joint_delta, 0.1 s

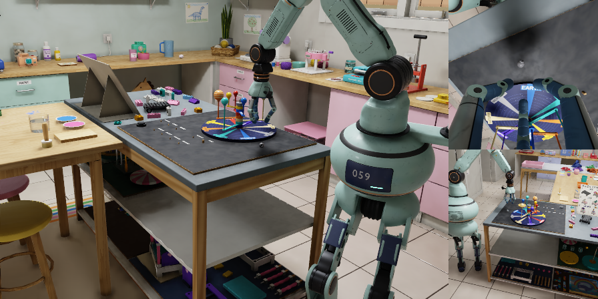R joints 96 35 111 14 36 -36, -78 -465 881, -1 0 -100, 31 -95 0, 39, tips 0 -28 147, 24 14 146, -23 14 147. Torso joints 260. Base. Camera 1372 286 1331, -80 -50 -34, -54 84 2

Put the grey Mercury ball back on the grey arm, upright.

R488534533536438487499i500501500m500500500
